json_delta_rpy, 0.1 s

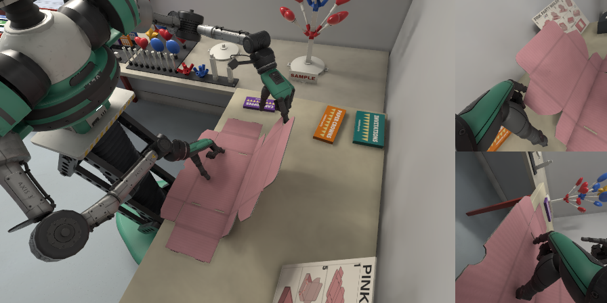R 354 76 12, 58 -2 -81, 6 100 2, 71, tips 12 -13 121, 15 104 124, 6 43 74, -10 40 66, -22 39 60. L 524 205 163, 2 -18 -98, -86 50 -11, 72, tips 15 12 123, 15 -106 124, 6 -43 74, -10 -40 66, -21 -39 60. Base. Camera 670 -374 773, -30 53 -79, 92 37 -11

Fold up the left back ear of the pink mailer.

{"right": {"grip": 0.59}}
